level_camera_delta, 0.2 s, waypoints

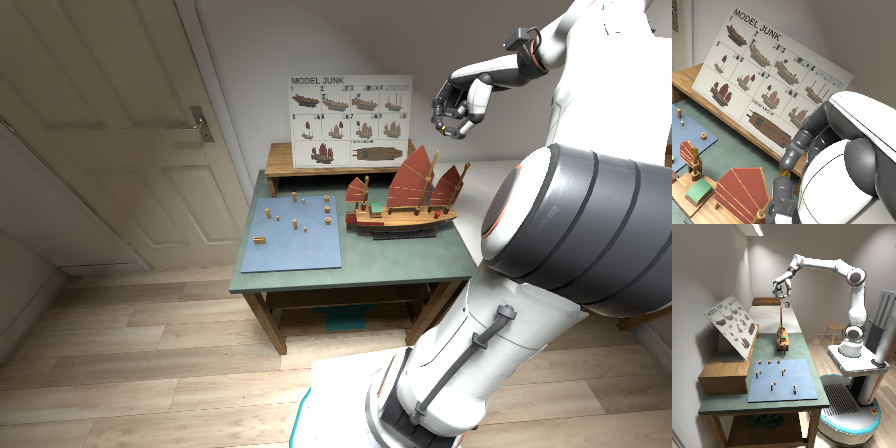R 264 289 577, -26 97 -3, -29 -5 95, 0, tips 25 51 154, 26 81 157, 9 63 94, -14 59 85, -30 56 76. Base. Head -8 47. Camera 648, 0 73 68, 100 0 0

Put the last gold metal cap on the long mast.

R518530503498491500500t500503500i500498499m500500500r500500500l501500500 B500500500 E500497
